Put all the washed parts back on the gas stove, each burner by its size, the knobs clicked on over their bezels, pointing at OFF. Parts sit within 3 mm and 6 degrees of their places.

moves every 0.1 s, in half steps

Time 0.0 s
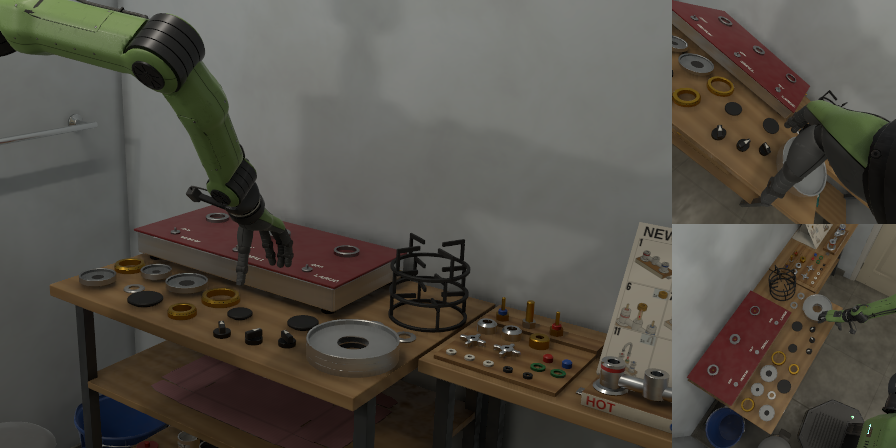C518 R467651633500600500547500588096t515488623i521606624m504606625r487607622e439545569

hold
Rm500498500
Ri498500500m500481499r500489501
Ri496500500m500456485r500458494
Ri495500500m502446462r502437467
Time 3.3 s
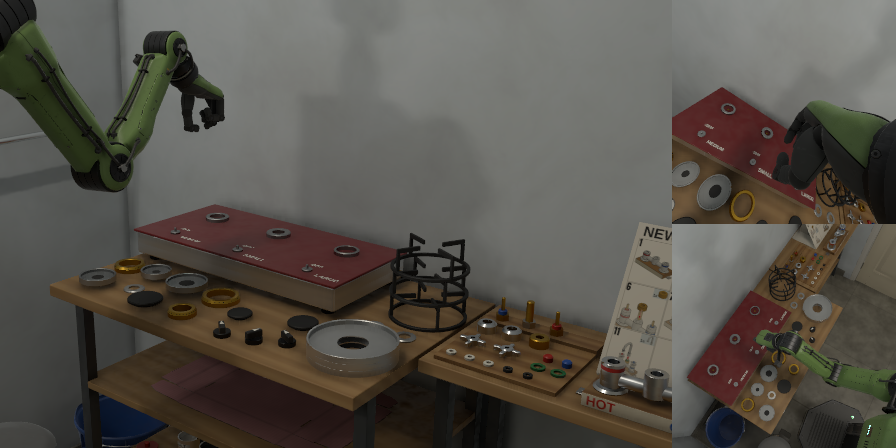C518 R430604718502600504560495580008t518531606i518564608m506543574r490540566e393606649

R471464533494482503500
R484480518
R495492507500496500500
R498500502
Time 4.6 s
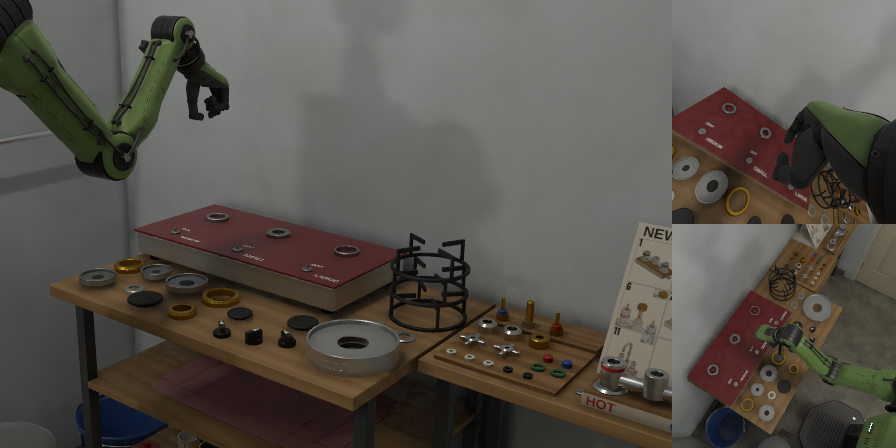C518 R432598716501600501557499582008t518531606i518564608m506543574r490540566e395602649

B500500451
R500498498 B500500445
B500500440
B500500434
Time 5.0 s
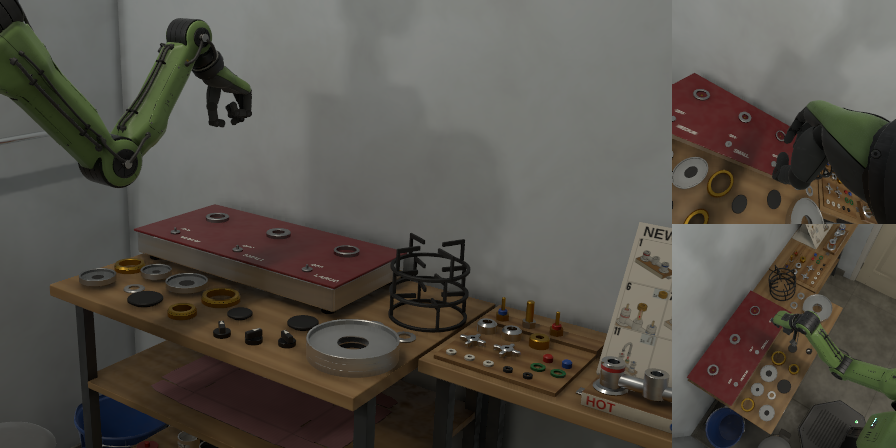C518 R446598698501600501568499573008t518531606i518564608m506543574r490540566e400602637

R500500498 B500500430
B500500425
B500500422
B500500419
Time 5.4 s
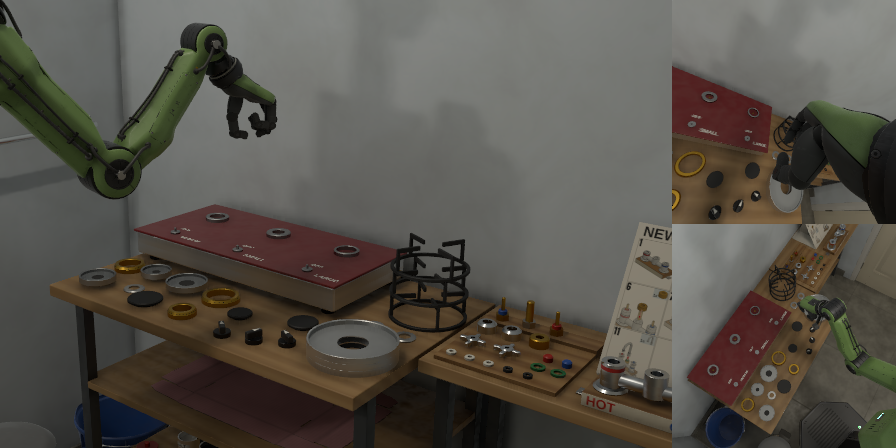C518 R462598665501600500583499555008t518531606i518564608m506543574r490540566e403602619

B500500416
B500500414
R500500498500502500500 B500500413
B500500412
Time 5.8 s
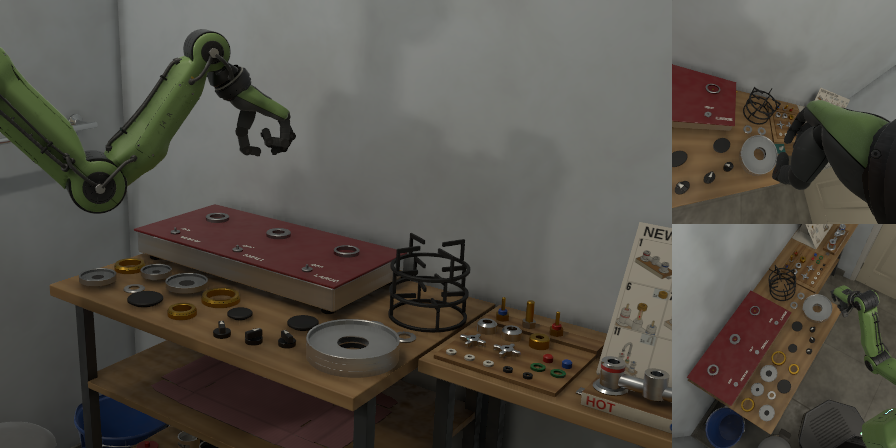C518 R471598629501600500595499533008t518531606i518564608m506543574r490540566e402602598

B500500411
B500500412
B500500413
B500500415
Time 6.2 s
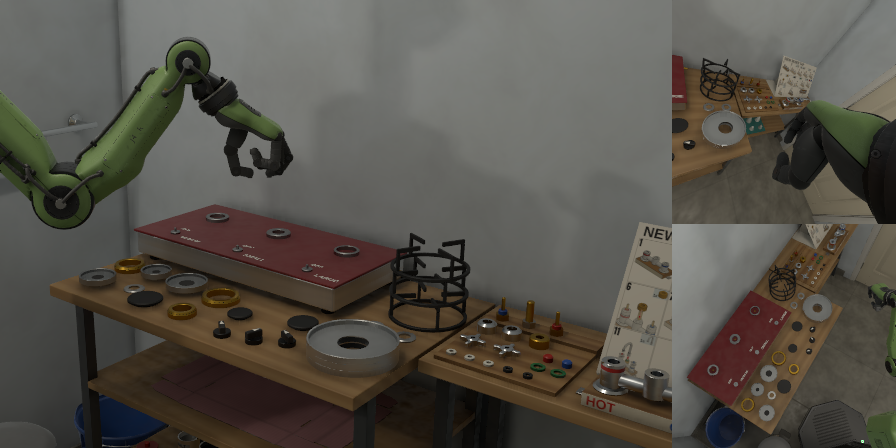C518 R470598589501600500600499507008t518531606i518564608m506543574r490540566e395602577

B500500417
B500500420
B500500423
B500500428
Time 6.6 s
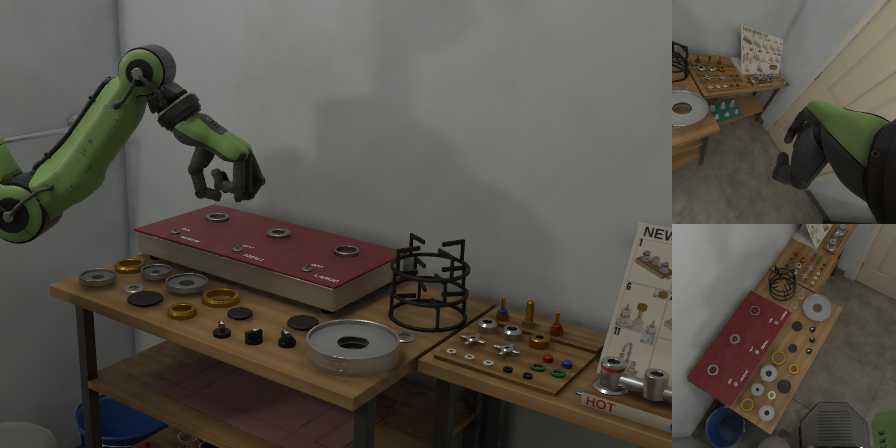C518 R460598555501600500599499484008t518531606i518564608m506543574r490540566e385602560

B500500433
B500500437
R502500502 B500500442
B500500448
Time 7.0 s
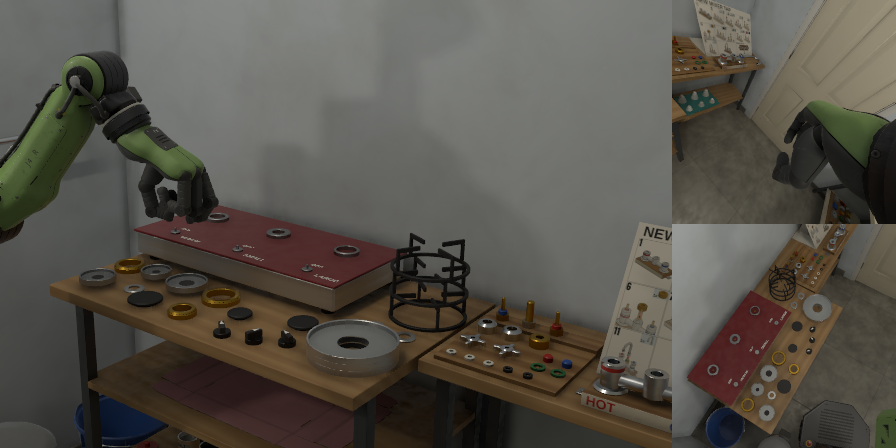C518 R448598532501600500595499468008t518531606i518564608m506543574r490540566e374602549

B500500455
B500500461
R500498502500498500500 B500500468
B500500475
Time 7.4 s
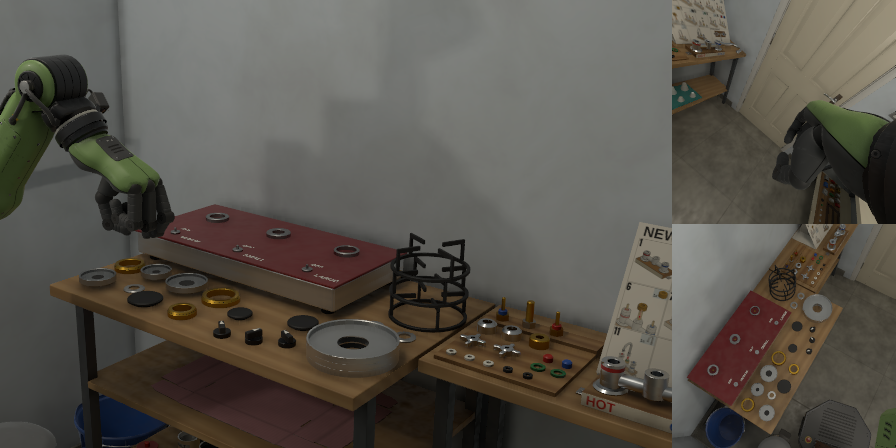C518 R436598515501600499589499455008t518531606i518564608m506543574r490540566e366602543

B500500482
R502500502 B500500489
B502500496
B509500500
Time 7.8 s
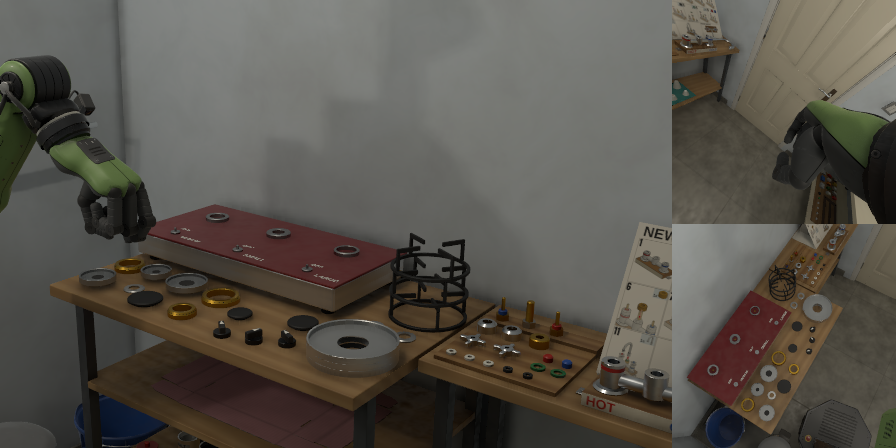C518 R433598511501600499588499452008t518531606i518564608m506543574r490540566e364602542

B523500502
B537500502
B549500502
B558500502
